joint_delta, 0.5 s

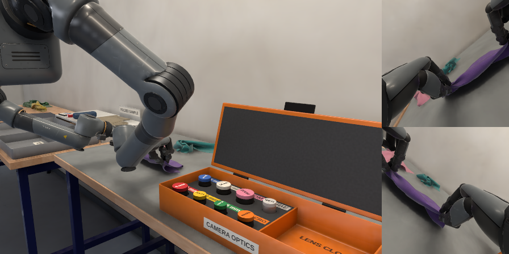R joints 35 46 -95 100 -42 -64 119, 485 -60 53, 49 7 -87, 86 13 49, 0, tips 18 33 123, 23 47 124, 6 44 123, -14 42 56. L joints -8 35 -42 98 -62 -28 94, 495 129 55, 50 -8 -86, -85 15 -51, 0, tips 17 -34 124, 24 -49 124, 6 -48 125, -14 -43 56. Torso joints 820. Camera -159 -885 397, 67 71 -21, 73 -68 0

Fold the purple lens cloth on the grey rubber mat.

R455494469511446453517500t500512496i499493497m500496498r500500501 L425510505510361506609500t502482494i499510496m500508495r500500500
